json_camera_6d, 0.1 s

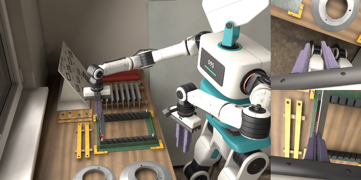R -184 135 1746, 2 85 52, 99 -8 10, 1. L 192 228 1387, 1 85 52, -57 -42 70, 31. Base. Camera 1135, -1 -85 -52
{"right": {"position": [-0.184, 0.135, 1.746], "rotation": [-0.128, -0.517, 0.846, 0.992, -0.080, 0.101], "gripper": 0.001}, "left": {"position": [0.192, 0.228, 1.387], "rotation": [-0.822, 0.305, -0.480, -0.569, -0.424, 0.704], "gripper": 0.031}, "base": [0.000, 0.000, 0.000]}

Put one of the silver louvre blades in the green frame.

{"right": {"position": [-0.185, 0.146, 1.752], "rotation": [-0.125, -0.521, 0.844, 0.992, -0.068, 0.105], "gripper": 0.000}, "left": {"position": [0.192, 0.228, 1.387], "rotation": [-0.822, 0.306, -0.480, -0.569, -0.425, 0.704], "gripper": 0.031}, "base": [0.000, 0.000, 0.000]}
